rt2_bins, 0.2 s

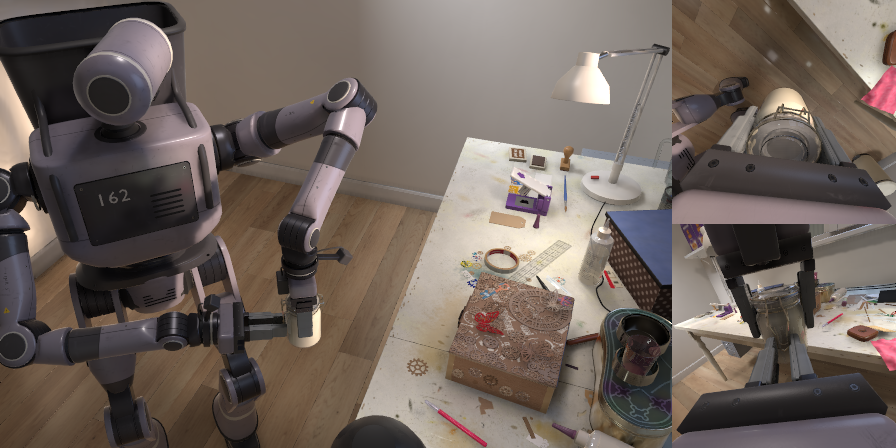R 408 195 136, 27 96 -8, 96 -27 -1, 20. L 421 239 153, 1 0 -100, 96 -27 1, 72. Camera 1210 -53 995, -73 34 -59, 42 91 0

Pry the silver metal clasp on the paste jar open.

0 128 127 128 128 128 128 206 128 128 128 128 128 128 88
